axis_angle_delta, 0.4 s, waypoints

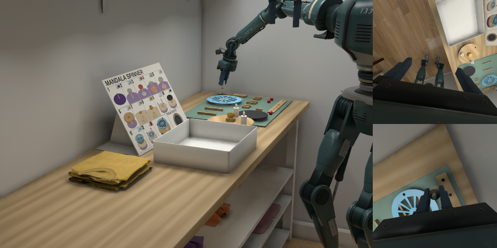R 161 -789 83, 10 -25 -96, -93 -36 0, 22. L 507 51 477, 0 0 -100, 0 -100 0, 110. Base. Camera 1767 1499 668, -50 -82 -28, -86 52 0

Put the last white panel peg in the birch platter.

right position: 9.0 11.5 1.4; rotation: -0.02 0.01 -1.00 6.7; gripper: 0.2
left position: 0.0 0.0 0.0
base: 0.0 0.0 0.0
